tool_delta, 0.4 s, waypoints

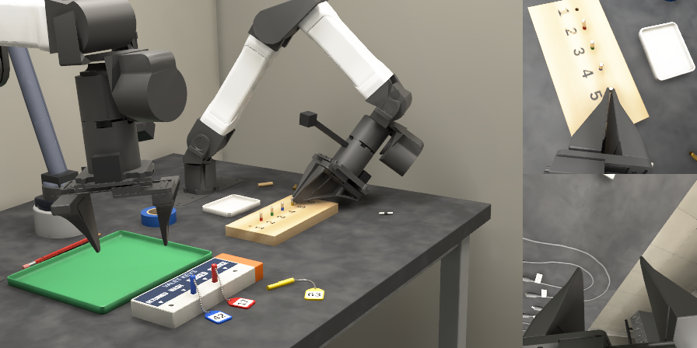R -159 339 938, 7 99 -8, 100 -7 2, 75. L 50 462 1475, -62 73 -28, -41 1 91, 4. Camera 495, -1 27 96, 100 3 0

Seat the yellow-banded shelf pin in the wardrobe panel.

R500500500500500500500 L502501500498497500512
